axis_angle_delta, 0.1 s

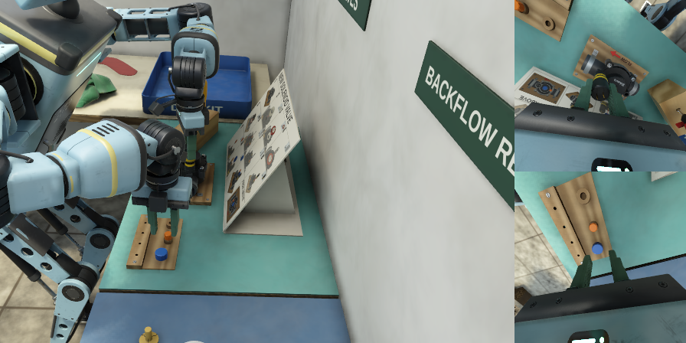R 414 -329 82, 0 0 -100, 100 -2 0, 32. L 430 -77 125, 0 0 -100, -35 94 0, 28. Base. Camera 581 -1047 703, 2 84 -54, 100 3 8

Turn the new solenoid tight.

right position: 0.0 0.0 0.0
left position: -0.1 -0.1 0.1; rotation: 0.00 0.00 -1.00 28.5; gripper: 0.0
base: 0.0 0.0 0.0
